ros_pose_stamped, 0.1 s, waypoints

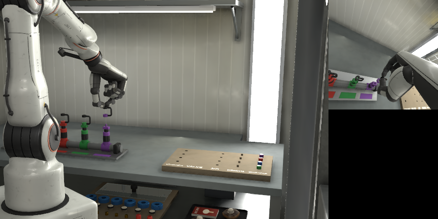R 487 262 177, 0 0 -100, 99 17 0, 0, tips 24 50 155, 27 80 157, 9 64 89, -14 61 79, -31 60 72. Base. Camera -445 -993 472, 69 70 -19, 71 -70 1
pose: {position: {x: 0.4872, y: 0.2625, z: 0.1766}, orientation: {x: -0.645, y: -0.764, z: -0.001, w: 0.002}}
gripper: {position: 0.0004}
thumb: {thumb_x: 0.0243, thumb_y: 0.0503, thumb_z: 0.1551}
index: {index_x: 0.0265, index_y: 0.0799, index_z: 0.1573}
middle: {middle_x: 0.0091, middle_y: 0.0640, middle_z: 0.0893}
ring: {ring_x: -0.0144, ring_y: 0.0613, ring_z: 0.0794}
little: {little_x: -0.0312, little_y: 0.0595, little_z: 0.0724}
base: {forward: 0.0000, left: 0.0000, turn_left: 0.000}

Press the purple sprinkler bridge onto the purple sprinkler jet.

pose: {position: {x: 0.4876, y: 0.2618, z: 0.1766}, orientation: {x: -0.646, y: -0.763, z: -0.001, w: 0.002}}
gripper: {position: 0.0000}
thumb: {thumb_x: 0.0260, thumb_y: 0.0608, thumb_z: 0.1502}
index: {index_x: 0.0272, index_y: 0.0707, index_z: 0.1526}
middle: {middle_x: 0.0092, middle_y: 0.0635, middle_z: 0.0892}
ring: {ring_x: -0.0148, ring_y: 0.0609, ring_z: 0.0798}
little: {little_x: -0.0304, little_y: 0.0591, little_z: 0.0730}
base: {forward: -0.0001, left: 0.0001, turn_left: 0.000}
